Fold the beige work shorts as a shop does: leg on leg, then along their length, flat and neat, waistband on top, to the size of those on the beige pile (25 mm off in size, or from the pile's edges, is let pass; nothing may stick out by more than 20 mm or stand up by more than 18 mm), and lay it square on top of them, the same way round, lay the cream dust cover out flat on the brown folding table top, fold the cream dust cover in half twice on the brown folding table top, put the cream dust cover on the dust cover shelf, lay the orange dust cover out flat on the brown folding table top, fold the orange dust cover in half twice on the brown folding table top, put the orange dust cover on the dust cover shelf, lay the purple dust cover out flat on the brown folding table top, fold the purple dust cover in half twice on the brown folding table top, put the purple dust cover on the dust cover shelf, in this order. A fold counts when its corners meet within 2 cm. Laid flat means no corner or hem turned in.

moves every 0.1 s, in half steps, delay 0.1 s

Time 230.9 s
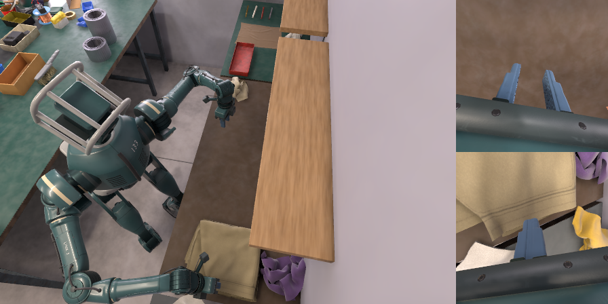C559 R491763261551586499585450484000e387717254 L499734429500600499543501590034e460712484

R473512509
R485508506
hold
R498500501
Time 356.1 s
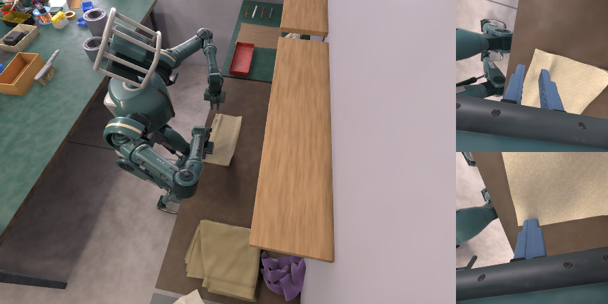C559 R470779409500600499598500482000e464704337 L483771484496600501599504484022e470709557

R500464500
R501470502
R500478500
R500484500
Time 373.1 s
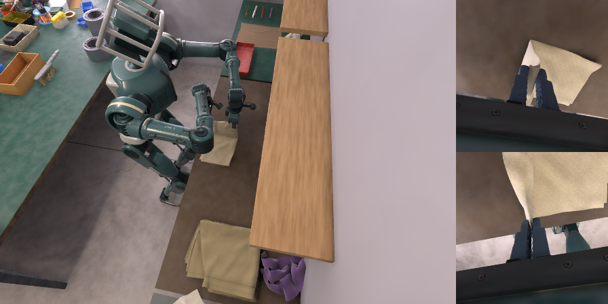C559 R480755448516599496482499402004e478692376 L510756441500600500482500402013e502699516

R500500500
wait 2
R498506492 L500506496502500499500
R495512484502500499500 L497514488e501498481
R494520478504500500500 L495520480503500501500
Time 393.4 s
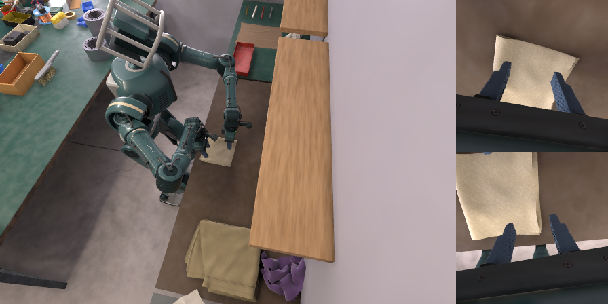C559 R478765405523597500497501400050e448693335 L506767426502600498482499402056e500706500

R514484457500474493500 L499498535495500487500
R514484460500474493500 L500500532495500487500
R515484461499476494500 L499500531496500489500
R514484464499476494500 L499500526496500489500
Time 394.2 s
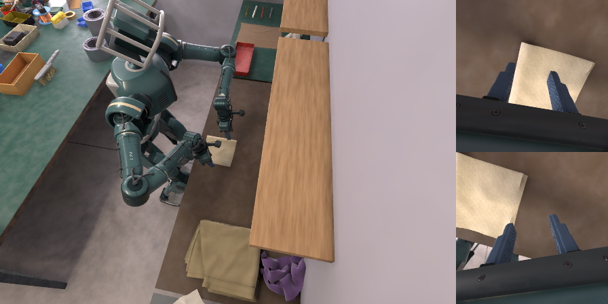C559 R483758390531595511532501405050e424691324 L504766435521597491482495402048e501704515

R511484482507478489500 L495506507496498489500
R507486484507478489500 L492506507495498487500
R507486484507478489500 L491508508496500486500
R508486486507478489500 L491512508497500488500
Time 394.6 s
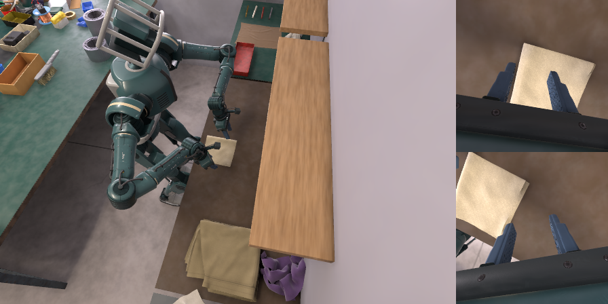C559 R485754387535591522548502412050e413692322 L503767437531594489482494402048e501705516

R508484486507478489500 L490514506497498488500
R509482488507478489500 L487514505496498486500
R509482488507478489500 L486514504496500486500
R506484487507478489500 L487516505496500486500
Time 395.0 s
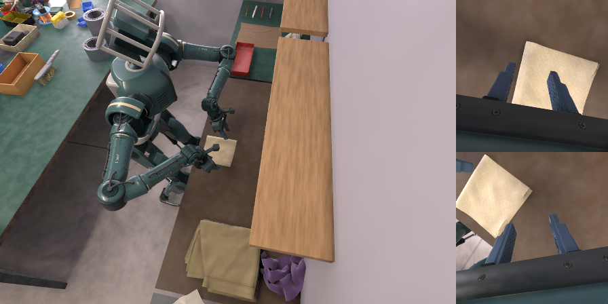C559 R487751384538586533562503422050e406693321 L500771438541590487482494402048e501707516

R505484488507478489500 L484518505495500487500
R506482490509478488500 L483520503495498487500
R506482490507478489500 L483520503496498489500
R504484491507480492500 L485518502497500488500
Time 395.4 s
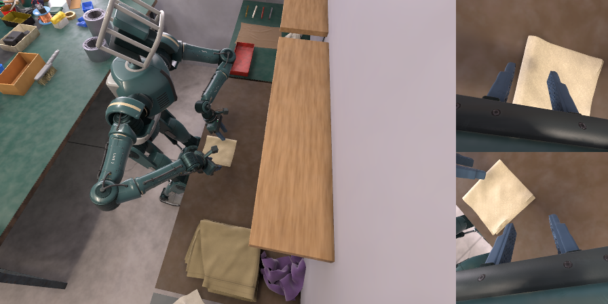C559 R488747382539581545574501433050e401694321 L497775439549586484482492402048e500711515

R503486494507482492500 L486516504498500489500
R501488495505486493500 L489512502498500492500
R502492496502492496500 L493508500
R502496499501496497500 L496504500499500498500
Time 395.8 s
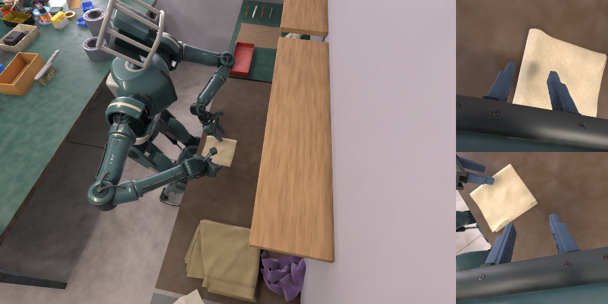C559 R489744380538577552581500441050e400694321 L494777439554582483482492402048e499714513

hold
hold
hold
L500506500
L500514500
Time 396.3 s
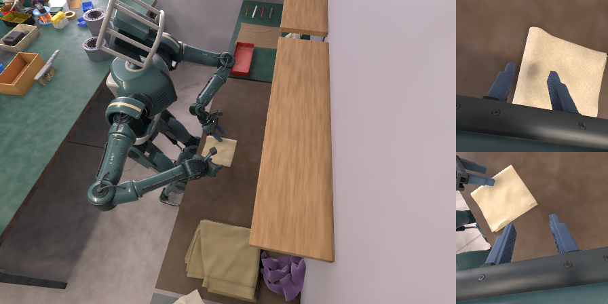C559 R489744380538577552581499442050e400694321 L494778439555582483482492402048e499715513

L500522500499498498500
L500524500
L498520501e498504492
L497514499e499502494
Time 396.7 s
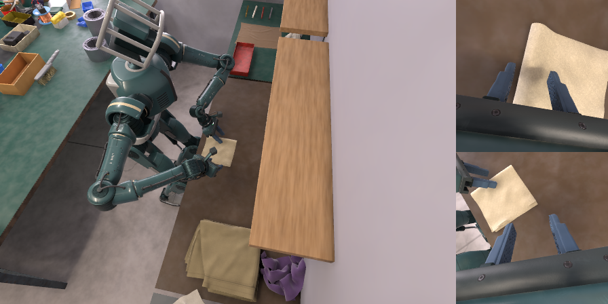C559 R489744380538577552581499442050e400694321 L494782439556581483483491402048e498717512

hold
L500502500
hold
hold
hold
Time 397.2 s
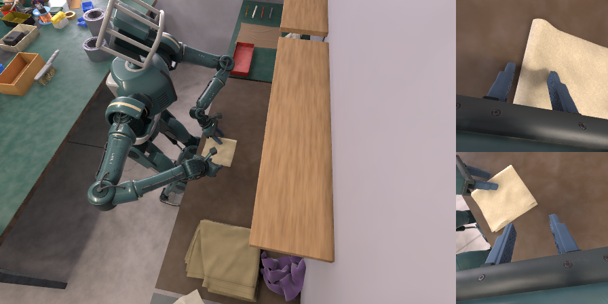C559 R489744380538577552581499442050e400694321 L494783439555581483483491402048e498717512

L500502500
L500504500
L500504500
L500504500
L500504500
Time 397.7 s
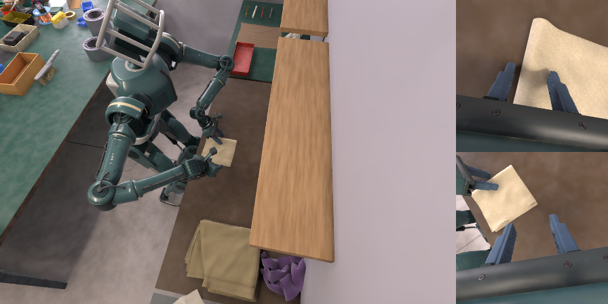C559 R489744380538577552581499442050e400694321 L494784439556581483483491402048e498717512

L500506500
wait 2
L500506500501500502497
R500500500 L499504498501500502497
L498504497498500501497
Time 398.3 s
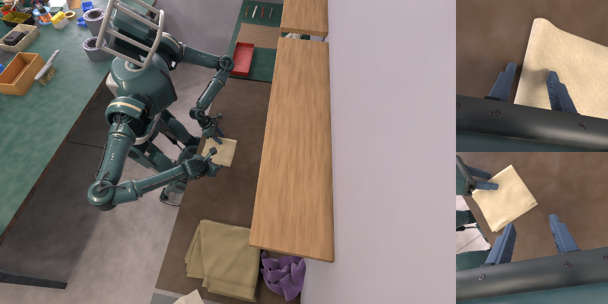C559 R489744380538577552581499442050e400694321 L494784439556581484483493402046e498717511

L497502495
L499502494498500501497
hold
L499502494498502501497
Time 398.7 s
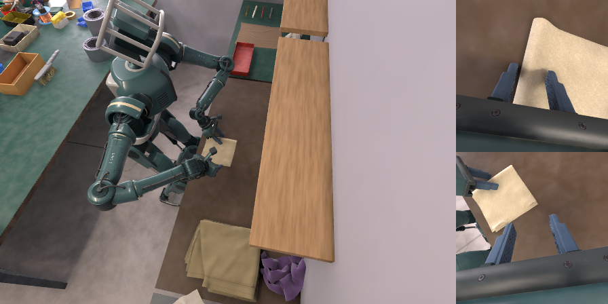C559 R489744380538577552581499442050e400694321 L494784439556581484483493402042e498718511

hold
L499502494498500501497
hold
L500504496500500500497
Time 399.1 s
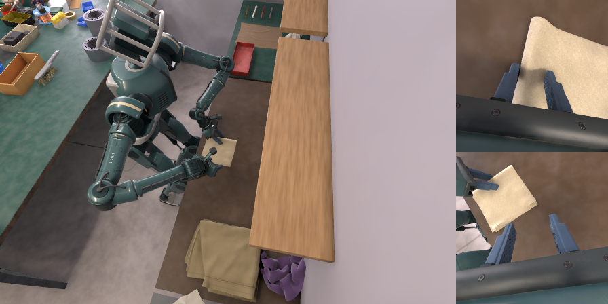C559 R489744380538577552581499442050e400694321 L494784438556582484483492402038e498718510

L500504496
L500502496498500501497
L500502496
L500504496498500501497
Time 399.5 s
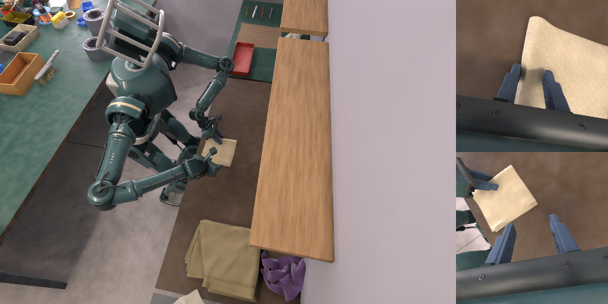C559 R489744380538577552581499442050e400694321 L494784438556582484483492402033e498718510

L500504496
L500504496500502500497
L499502494
L500502496498500501497
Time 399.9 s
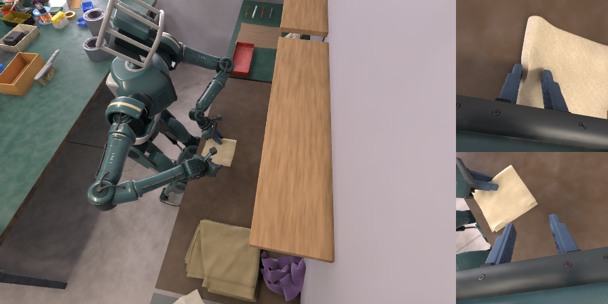C559 R489744380538577552581499442050e400694321 L493784437556581484483492402029e498718509

L501504497498500501497
L501504497500500500497
L501504497
L501504497500500500497
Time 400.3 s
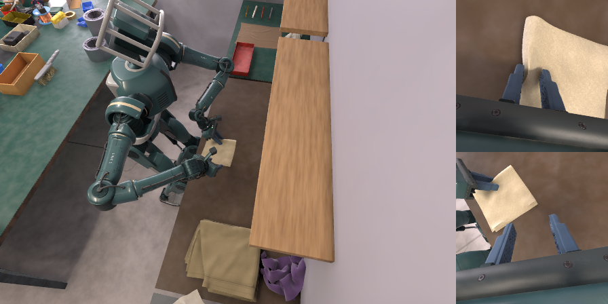C559 R489744380538577552581499442050e400694321 L493784436556581483483492402024e498718509

hold
L499504498501500502497
hold
L501504497500500500497
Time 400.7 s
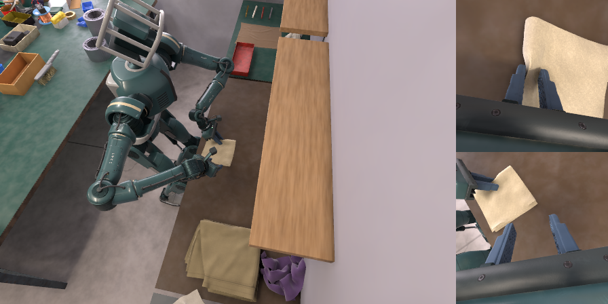C559 R489744380538577552581499442050e400694321 L493784436555582483483491402020e498718508

hold
L499504498503500501497
L499504498
L499504498500500500497
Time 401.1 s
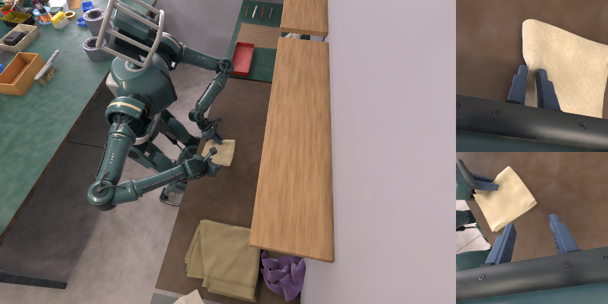C559 R489744380538577552581499442050e400694321 L493784435556581484483492402015e498718508

L499504498
L499504498501500502497
L501504497501500502497
L501504497500500500497
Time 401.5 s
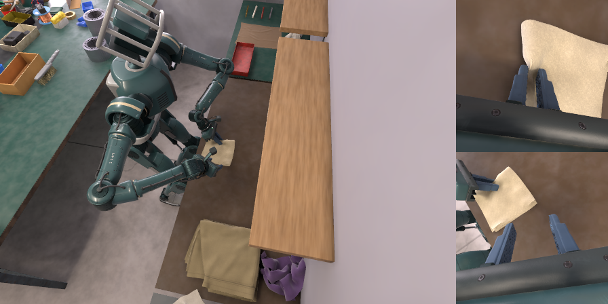C559 R489744380538577552581499442050e400694321 L493784435556581483483492402014e498719507

L499504498500500500497
L499504498501500502497
L499504498501500502497
L499502498500500500497
